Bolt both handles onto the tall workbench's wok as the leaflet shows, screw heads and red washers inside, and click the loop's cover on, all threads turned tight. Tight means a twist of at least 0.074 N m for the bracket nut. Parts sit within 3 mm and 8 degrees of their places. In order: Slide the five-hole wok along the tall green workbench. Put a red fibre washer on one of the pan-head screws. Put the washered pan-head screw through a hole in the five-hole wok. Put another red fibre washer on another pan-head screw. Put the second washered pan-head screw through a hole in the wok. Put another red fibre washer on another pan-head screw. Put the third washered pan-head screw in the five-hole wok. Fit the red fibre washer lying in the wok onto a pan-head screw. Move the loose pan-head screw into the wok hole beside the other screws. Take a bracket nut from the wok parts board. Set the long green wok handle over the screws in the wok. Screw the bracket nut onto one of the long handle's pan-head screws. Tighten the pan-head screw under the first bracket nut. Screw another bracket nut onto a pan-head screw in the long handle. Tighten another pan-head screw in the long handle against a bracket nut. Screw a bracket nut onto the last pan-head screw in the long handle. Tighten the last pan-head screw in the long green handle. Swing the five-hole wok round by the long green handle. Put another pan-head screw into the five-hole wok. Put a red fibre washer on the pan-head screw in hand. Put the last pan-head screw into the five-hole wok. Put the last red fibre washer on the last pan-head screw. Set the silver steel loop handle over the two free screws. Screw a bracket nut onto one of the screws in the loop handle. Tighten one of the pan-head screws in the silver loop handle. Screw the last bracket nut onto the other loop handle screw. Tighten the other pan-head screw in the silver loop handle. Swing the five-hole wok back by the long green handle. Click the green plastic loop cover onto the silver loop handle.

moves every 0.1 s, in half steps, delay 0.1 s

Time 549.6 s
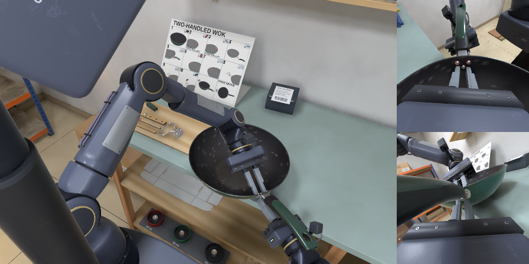C542 R542670367456493589585529545007e595628257 L542669370534555424407510465014e463589394

L493496497476476559500
hold
hold
hold
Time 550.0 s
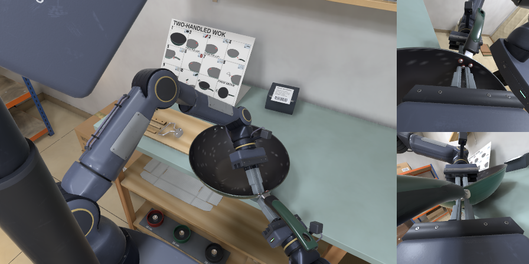C542 R542670367456493589585529545007e595628257 L541669370524553419419465453008e470590391

hold
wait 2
L499500496
hold
L499502494
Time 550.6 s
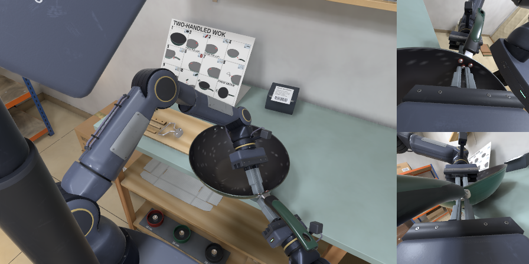C542 R542670367456493589585529545007e595628257 L541669370524553419419465453008e469590391

hold
L499500496500500500497
hold
hold
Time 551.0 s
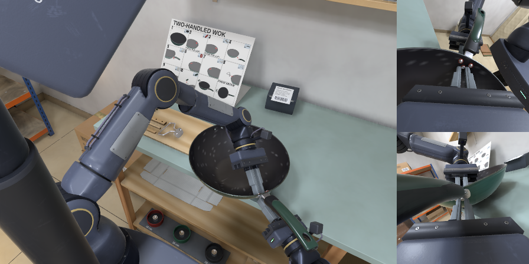C542 R542670367456493589585529544007e595628257 L541669370524553419419465453009e470591391

L497500496500500500504
hold
hold
L499504494503504493500
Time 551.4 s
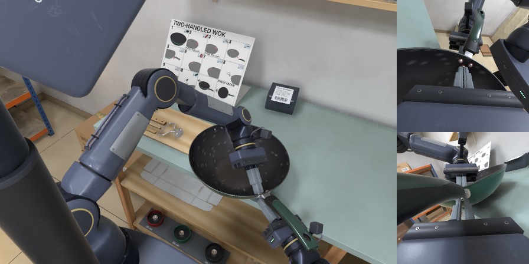C542 R542670367456493589585529544007e595628257 L541668370524553419419465453001e469590391

R496496501 L501504496516516463500
L503504495530528430500
L504502497537536410500
L503500495535536412500
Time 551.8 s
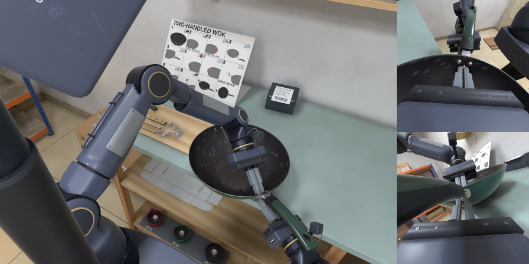C542 R542670367456493589585529544007e595628257 L542669371532555423408499461002e466589392

L501502496524524441500
L501502494
hold
hold
